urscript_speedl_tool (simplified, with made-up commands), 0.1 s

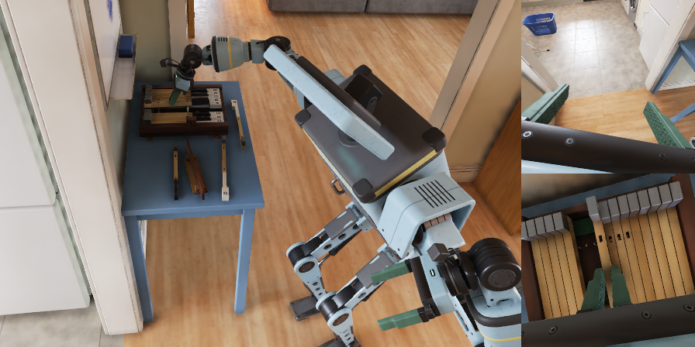R -261 1030 1482, -40 92 -6, -15 0 99, 11. L 290 743 461, -82 57 -3, 12 23 97, 110. Base. Camera 1095, 6 68 73, 100 -8 0

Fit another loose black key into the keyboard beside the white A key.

right: speedl(in_tool([-0.011, 0.001, 0.021, 0.01, 0.08, 0.00]), a=5)
right: rq_move(255)
left: speedl(in_tool([0.000, 0.000, 0.000, 0.00, 0.00, 0.00]), a=5)
left: rq_move(0)
set_base([0.000, 0.000, 0.00])
